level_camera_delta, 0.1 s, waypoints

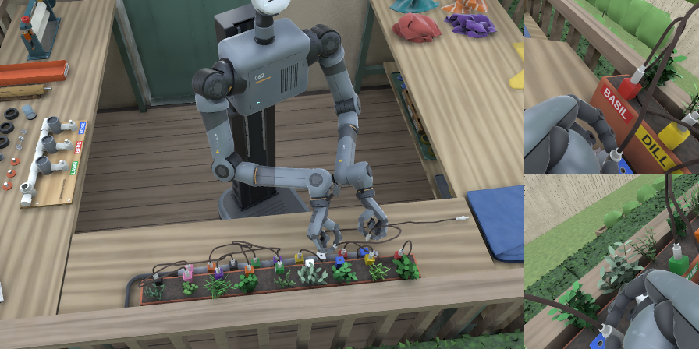R 192 1267 669, 62 57 -54, -74 20 -64, 0, tips 17 35 107, 25 56 109, 6 45 62, -14 44 56. L 317 1342 746, -40 52 -75, -91 -20 35, 0, tips 17 -35 108, 25 -57 109, 6 -46 63, -14 -44 56. Base. Camera 1412, -2 80 61, 100 3 0

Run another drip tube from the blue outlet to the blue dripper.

R500499500t502507497i499491494m500500501r500499501 L500500500500501499499t502493497i499509495m500501501r500500500
